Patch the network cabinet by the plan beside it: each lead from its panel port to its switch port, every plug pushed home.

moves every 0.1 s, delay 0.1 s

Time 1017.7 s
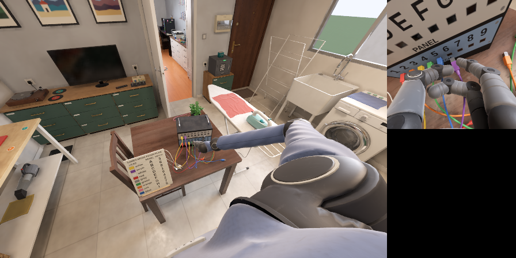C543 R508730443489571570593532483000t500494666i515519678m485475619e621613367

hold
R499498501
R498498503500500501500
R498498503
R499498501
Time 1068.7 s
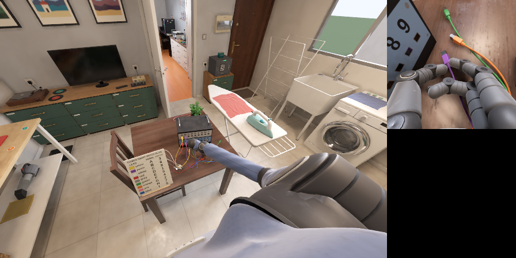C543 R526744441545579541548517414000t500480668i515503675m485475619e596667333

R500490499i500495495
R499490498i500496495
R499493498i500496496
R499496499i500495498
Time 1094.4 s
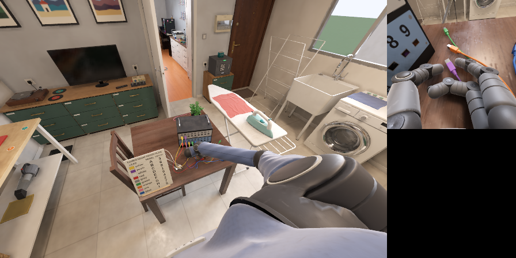C543 R530745440562557554551523417002t500471669i515517678m485475619e592654352

R499499499
hold
hold
hold
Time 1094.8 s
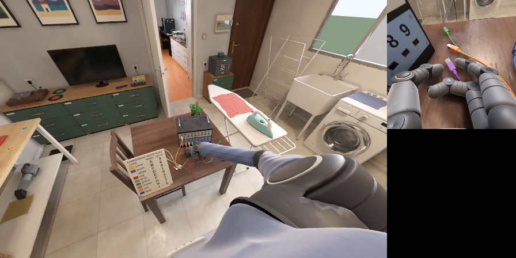C543 R530745440562557554551523417002t500471669i515517678m485475619e592654352

R500499499
R500500499
hold
hold
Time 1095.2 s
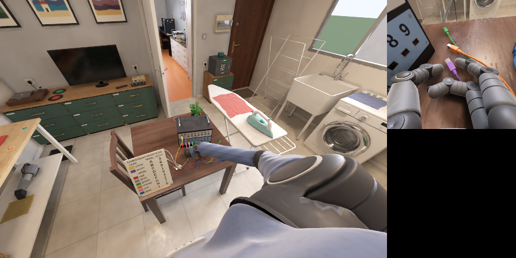C543 R530745440562557554551523417002t500471669i515517678m485475619e592654353

hold
R500500499
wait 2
R500500499502500499500
R500499499503500499500
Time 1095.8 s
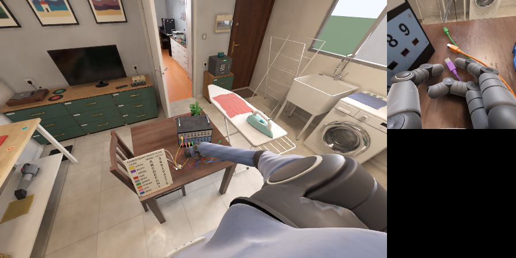C543 R530745440562557554551523417002t500471669i515516678m485475619e592654353

R499499499503500499500
R498499500m500500501
hold
R497500500m500500501
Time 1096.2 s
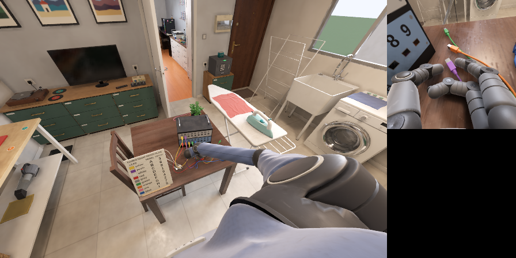C543 R530745440562555555551525418002t500471669i515516678m485475619e591653354

hold
hold
Rm500500499
hold
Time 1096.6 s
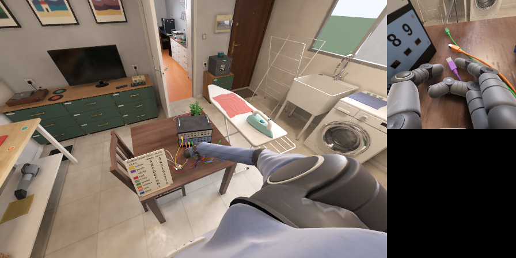C543 R529745441562555555551525418002t500471669i515516678m485475619e591653355

R499499499m500499498
R500496499
R500493499500502500500
R500493499499509500500m500499500
R500495499499515501500m500500501
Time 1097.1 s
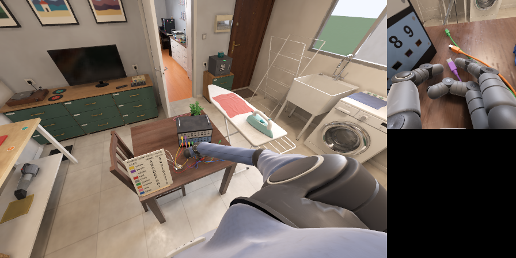C543 R529744440563556554549524416002t500471669i515516678m485474618e589656352

R501497498499512501500m500501501
R501498498
hold
hold
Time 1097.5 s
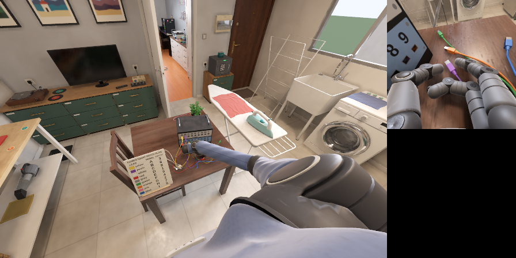C543 R530743440569557544537523410002t500471669i515516678m485475619e586660348

R500499499
hold
hold
R499498499
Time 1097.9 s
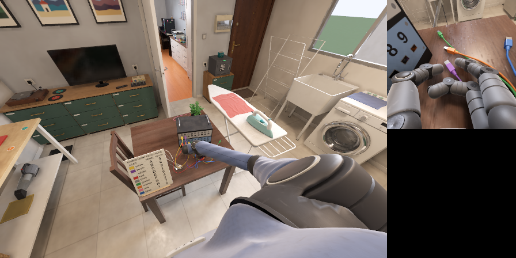C543 R530743440569557544538523410002t500471669i515516678m485475619e585660348

R498499500
R498500500
hold
hold
